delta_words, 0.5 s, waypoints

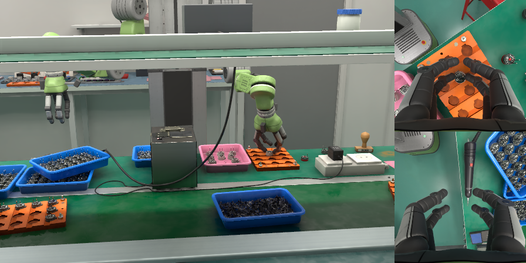R -499 369 1502, 1 100 0, 1 0 -100, 47, tips 18 -31 146, 18 31 146, -18 31 146, -18 -31 146. L 262 485 1486, 20 92 35, 86 1 -51, 6, tips 18 13 144, 18 -10 144, -18 -18 146, -18 18 146. Base. Camera 525, 0 27 96, 100 1 0

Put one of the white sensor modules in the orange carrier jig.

R right 0 tipaway 0 open 1t500499500i500500500m500500500r500499500 L down 2 tipaway 0 close 1t500500500i500501500m500508497r500492497 B500500500
